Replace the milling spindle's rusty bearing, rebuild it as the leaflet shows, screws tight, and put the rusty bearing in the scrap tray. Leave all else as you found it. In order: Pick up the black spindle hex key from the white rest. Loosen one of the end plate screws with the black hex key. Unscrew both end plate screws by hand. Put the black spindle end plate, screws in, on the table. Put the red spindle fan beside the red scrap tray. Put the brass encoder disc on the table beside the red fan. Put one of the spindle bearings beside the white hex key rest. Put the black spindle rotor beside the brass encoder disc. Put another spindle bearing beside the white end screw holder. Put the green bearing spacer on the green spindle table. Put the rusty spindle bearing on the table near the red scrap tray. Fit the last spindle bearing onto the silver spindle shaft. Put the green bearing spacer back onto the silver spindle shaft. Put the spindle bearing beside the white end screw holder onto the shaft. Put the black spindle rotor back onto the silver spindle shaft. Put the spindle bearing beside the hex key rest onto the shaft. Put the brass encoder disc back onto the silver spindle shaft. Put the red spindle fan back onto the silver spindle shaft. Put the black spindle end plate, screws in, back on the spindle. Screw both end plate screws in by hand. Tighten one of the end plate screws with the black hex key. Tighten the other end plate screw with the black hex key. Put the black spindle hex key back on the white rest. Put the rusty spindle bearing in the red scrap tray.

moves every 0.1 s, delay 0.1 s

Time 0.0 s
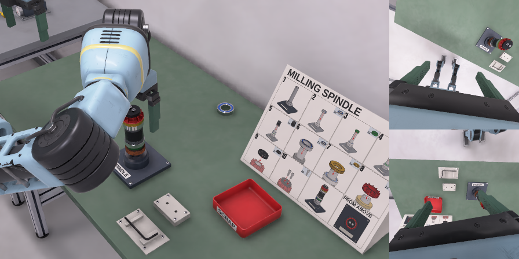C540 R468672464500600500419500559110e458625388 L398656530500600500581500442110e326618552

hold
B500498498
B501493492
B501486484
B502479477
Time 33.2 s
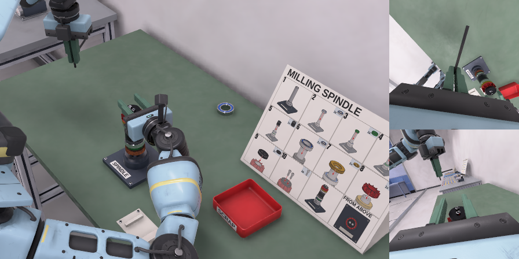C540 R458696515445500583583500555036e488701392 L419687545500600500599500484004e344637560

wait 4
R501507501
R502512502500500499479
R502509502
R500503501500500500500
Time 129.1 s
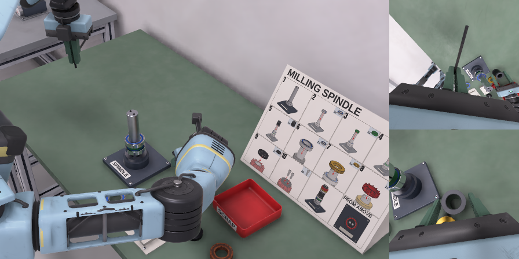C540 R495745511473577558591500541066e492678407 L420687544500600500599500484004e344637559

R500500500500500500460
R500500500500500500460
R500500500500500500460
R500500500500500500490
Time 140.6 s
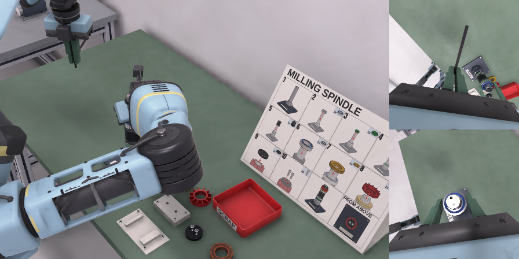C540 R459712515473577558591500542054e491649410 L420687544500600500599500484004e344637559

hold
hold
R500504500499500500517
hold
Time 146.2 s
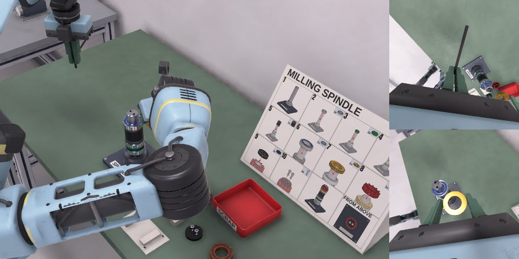C540 R474702506473577558591500542055e493648398 L420687544500600500599500484004e344636559

R463498522
R475502515
R490501507
R498503501
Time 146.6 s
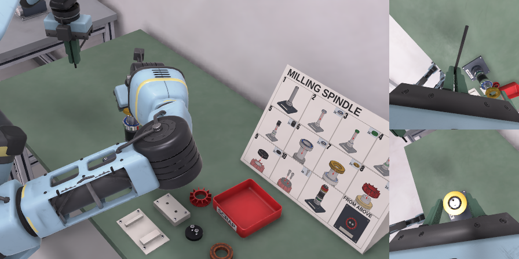C540 R460699515473577558591500542055e490643408 L419687544500600500599500484004e344637559

R500503499
hold
R500500500
hold
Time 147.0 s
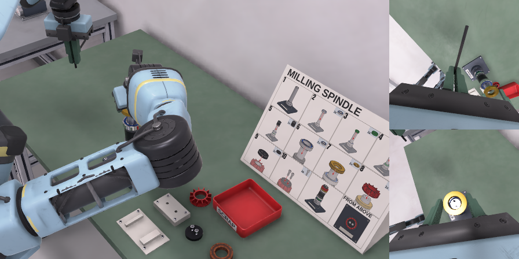C540 R459701515473577558591500542055e490643408 L420687544500600500599500484004e344637559

hold
R500505500
R500511499
R500516499
R500517499
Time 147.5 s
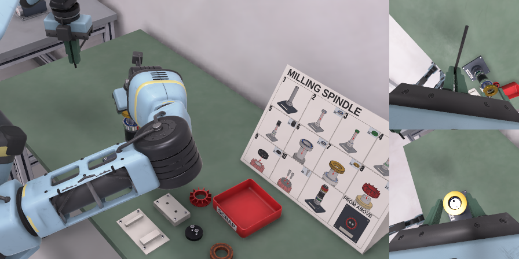C540 R459703515473577558591500542055e490644408 L420687544500600500599500484004e344637559

R500516500
R500512500
R500506500
hold
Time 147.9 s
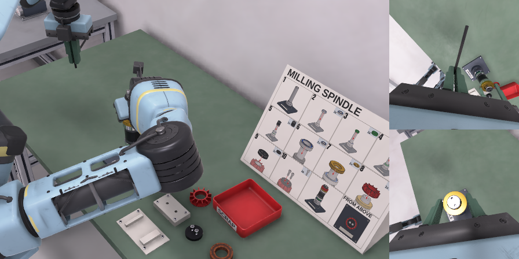C540 R459709515473576558591500542055e490647409 L420687544500600500599500484004e344637559

hold
hold
R500504500499500499517
hold
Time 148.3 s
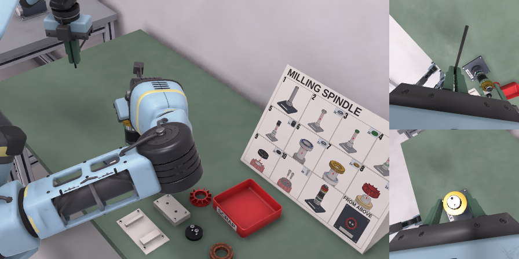C540 R459709515473576559591500542055e491648409 L420687544500600500599500484004e344637559

R500501501500500500500
hold
R505494490
R512484472
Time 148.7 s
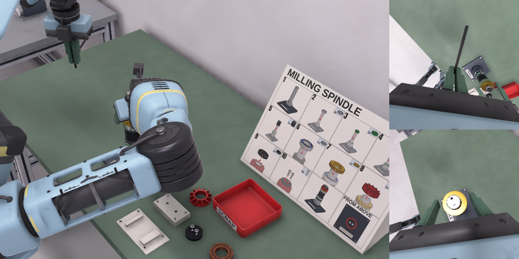C540 R459710514473577558591500542072e490648409 L420687544500600500599500484004e344637559

R522487465e507495461
R531505470500500500503
R537519478
R539524481
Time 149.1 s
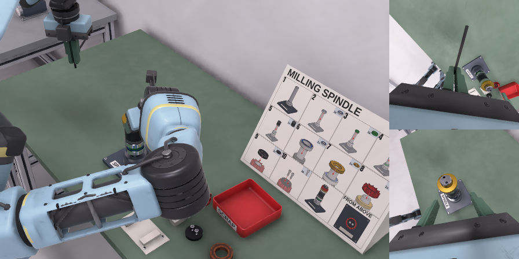C540 R470708501473577558591500542075e493648395 L419687544500600500599500484004e344637559

R539523481
R538523480
R538523481
R538523481
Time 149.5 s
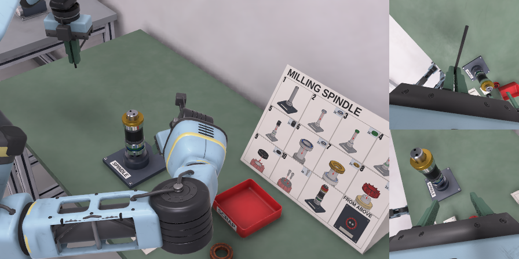C540 R487719493473577558591500542075e496658386 L420687544500600500599500484004e344637559

R537524481
R536525482e500516492
R528530486e500516498
R516537492e499519501
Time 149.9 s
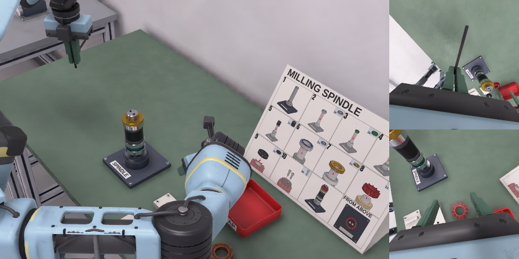C540 R503729485473577558591500542075e496666381 L420687544500600500599500484004e344637559

R507534497e499518504
R502520500e499510502
R500507500e500503501
R500501500
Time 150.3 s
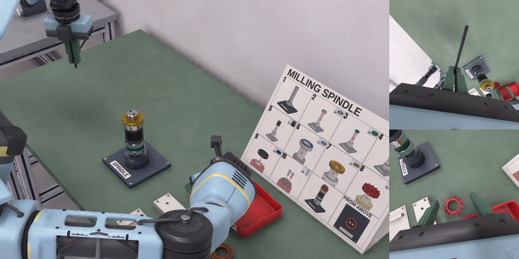C540 R506741484473577558591500542075e496673383 L420687544500600500599500484004e344637559

hold
hold
hold
R496515497
R493527495
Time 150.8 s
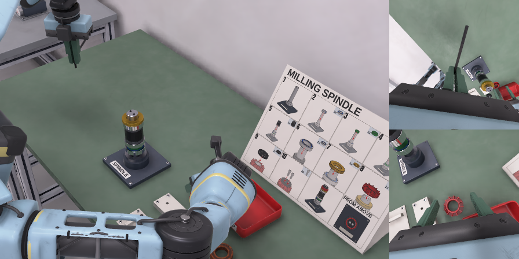C540 R506741484473577558591500542075e496673383 L420687544500600500599500484004e344637559

R495524496
R499510499
hold
hold
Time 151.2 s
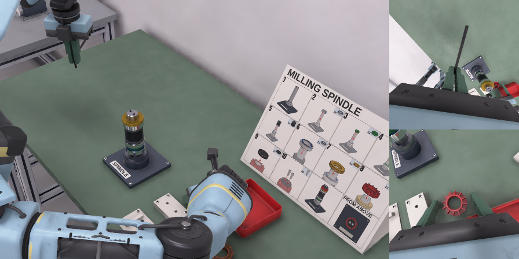C540 R504750482473577558591500542075e495678382 L420687544500600500599500484004e344637559

R500500500500500500460
R500500500500500500460
R500500500500500500460
R500500500500500500460
R500501500500500500490
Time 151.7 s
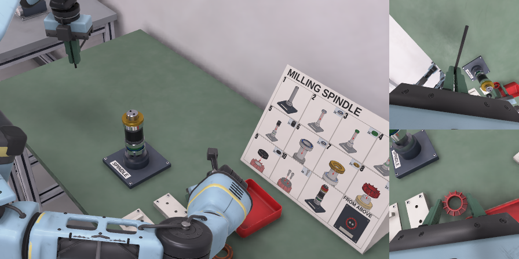C540 R504750482473577558591500542056e495678382 L420687544500600500599500484004e344637559

R500500500500500500490
R500500500500500500490
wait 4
R499480500
R498460501
R495452503e502473495
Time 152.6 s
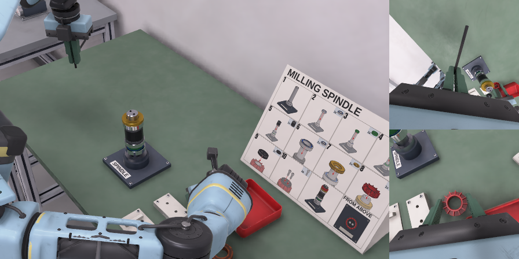C540 R504747482473577558591500542055e496676382 L420687544500600500599500484004e344637559

R489458507e501475499
R481462514e500477503
R475466519
R472468521
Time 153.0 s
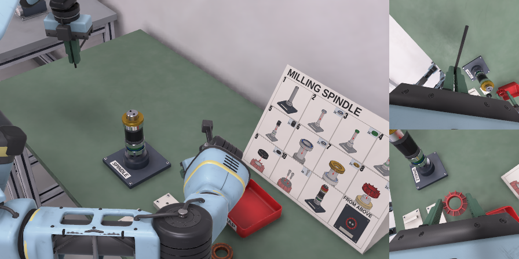C540 R499728486473577558591500542055e496665381 L420687544500600500599500484004e344637559

R470469521
R470468521
R470468521
R471468522e496476519 Le500501500
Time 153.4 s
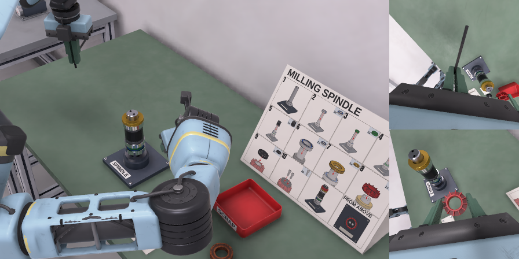C540 R487714495473577558591500542055e496657387 L420687544500600500599500484004e344637559

R470470522e494475522
R469476523
R467483524
R464492526
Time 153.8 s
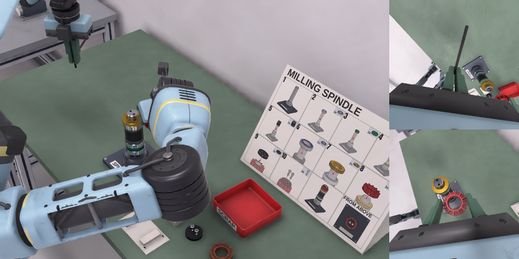C540 R473701504473577558591500542055e493647396 L420686544500600500599500484004e344637559

R465498526
R476503518
R490504508
R499503501
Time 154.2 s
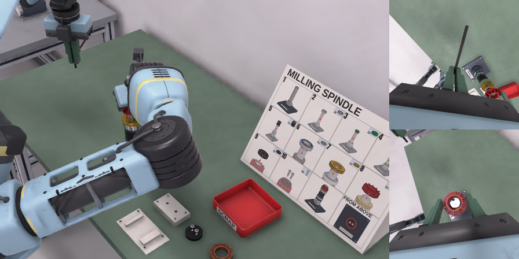C540 R459699515473577558591500542055e490643408 L419687544500600500599500484004e344637559

R500503500
hold
hold
hold
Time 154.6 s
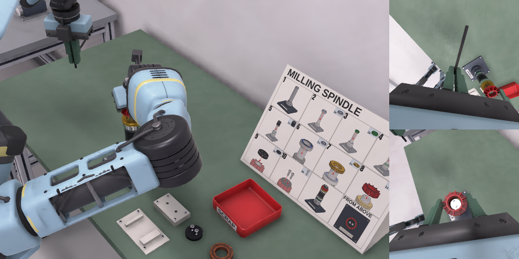C540 R459701515473577558591500542055e490643408 L420687544500600500599500484004e344637559

hold
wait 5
R501505499
R501510499
R500511499
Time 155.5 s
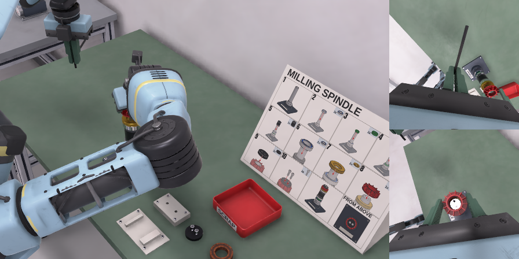C540 R459702515473577558591500542055e490644408 L420687544500600500599500484004e344637559

R500510499
R500510500
R500509500e499500503
R500505500
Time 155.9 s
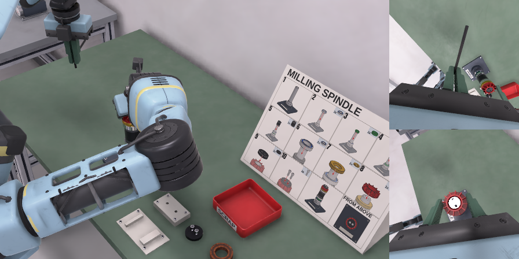C540 R459706515473576559591500542055e490646409 L420687544500600500599500484004e344637559

hold
hold
hold
R500504499500500500519
hold
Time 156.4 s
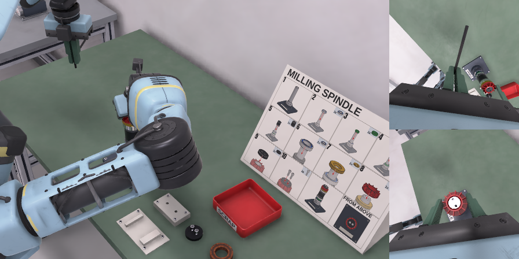C540 R459707515473576559591500542055e490645409 L420687544500600500599500484004e344637559

hold
R500499501
R504493491
R512484472
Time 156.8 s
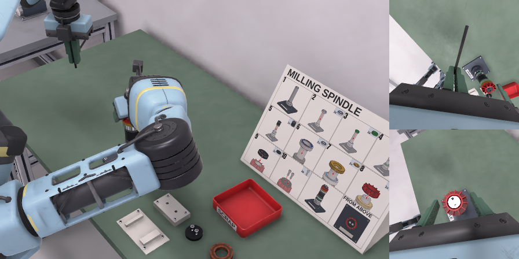C540 R459708515473576559591500542074e490645409 L420687544500600500599500484004e344637559

R520487460500500500486
R525504458
R527518461
R527522462e505517459
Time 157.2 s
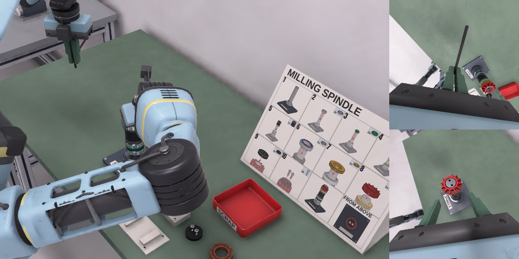C540 R467704500474576559591499542060e493646393 L420687544500600500599500484004e344637559

R527522461e502516462
R527521461e500517461
R526521461e498518463
R527521462e496517465
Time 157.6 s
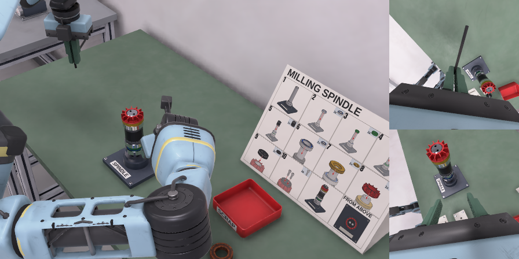C540 R479714483474577559591499542060e495654375 L420687544500600500599500484004e344637559

R527522462e494517467
R527521462500500501500e492516467
R527522462
R526523463500500500500
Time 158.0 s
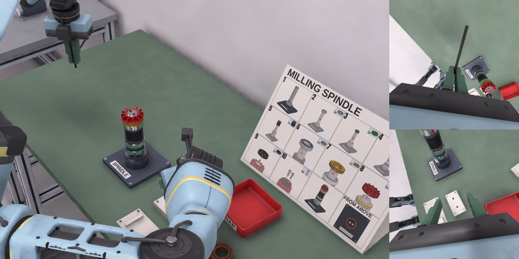C540 R491723466473576559591500542060e492661360 L420686544500600500599500484004e344637559

R520530470
R512537484
R505535493
R502520498
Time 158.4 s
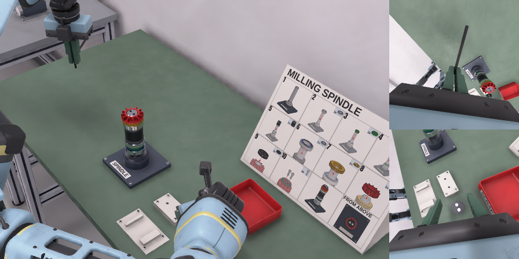C540 R500736454473576559591500542060e490668353 L419687544500600500599500484004e344637559

R501507500
hold
hold
hold
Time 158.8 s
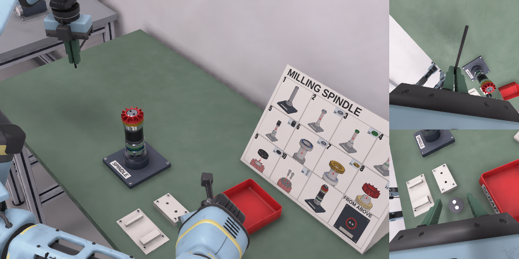C540 R500742453473576559591500542060e490670354 L420687544500600500599500484004e344637559

R500513500
R500525499e503506507
R500521499
R500508500
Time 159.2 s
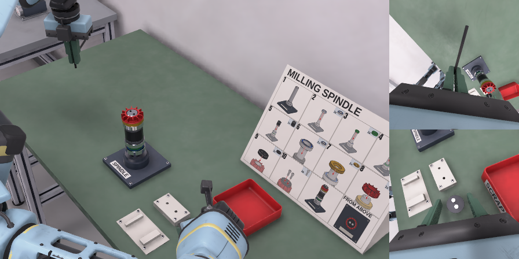C540 R500749453473577558591500542060e491671356 L420687544500600500599500484004e344637559

R500503500
hold
R500500500
R500499500500500500460
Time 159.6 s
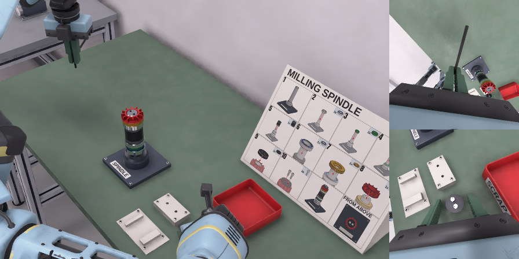C540 R500750453473576558591500542060e491672356 L420687544500600500599500484004e344637559

R500500500500500500460
R500500500500500500460
R500500500500500500460
R500500500500500500490
